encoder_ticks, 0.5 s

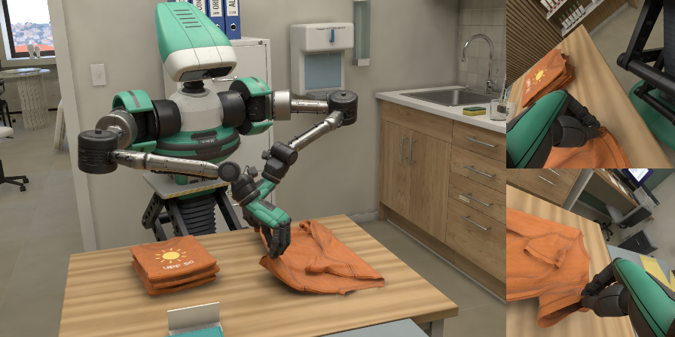R joints 97 38 -98 92 -108 47 -157, 590 -58 94, 4 -3 -100, 78 63 1, 0, tips 16 41 125, 22 52 126, 6 49 126, -13 47 122, -28 49 109. L joints 98 53 -107 129 96 -47 -32, 314 49 51, 0 7 -100, 18 98 7, 0, tips 14 -42 125, 22 -52 126, 2 -49 126, -13 -47 122, -28 -49 109. Torso joints 228. Base. Camera 1564 -676 641, -83 48 -28, 51 86 -4
3154,2478,935,3100,824,2580,258,0,16,41,125,22,52,126,6,49,126,-13,47,122,-28,49,109,3158,2655,828,3516,3140,1511,1687,0,14,-42,125,22,-52,126,2,-49,126,-13,-47,122,-28,-49,109,228,0,0,2048

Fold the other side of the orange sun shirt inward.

3215,2343,930,3022,842,2671,285,0,19,77,106,19,30,116,5,37,120,-13,48,122,-28,49,109,3189,2687,824,3524,3176,1485,1658,0,19,-78,107,19,-30,116,5,-38,120,-13,-47,122,-28,-49,109,228,0,0,2048
